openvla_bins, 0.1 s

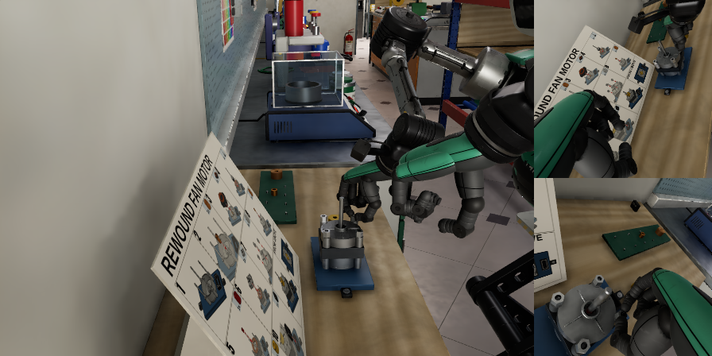R 168 81 891, -6 95 32, -49 -31 82, 0, tips 19 35 106, 19 58 108, 6 43 70, -9 40 62, -21 39 56. L 188 61 540, 1 92 39, 69 27 -67, 8, tips 17 -30 106, 18 -64 108, 6 -43 75, -10 -40 66, -22 -39 60. Base. Camera 1363, -3 -92 -39

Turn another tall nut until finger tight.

128 128 128 127 158 139 0 128 128 128 128 128 128 128 128 127 128 128 127 128 128 128 128 128 128 128 128 128 23 128 128 128 128 128 128 128 128 128 128 128 128 128 128 128 128 128 128
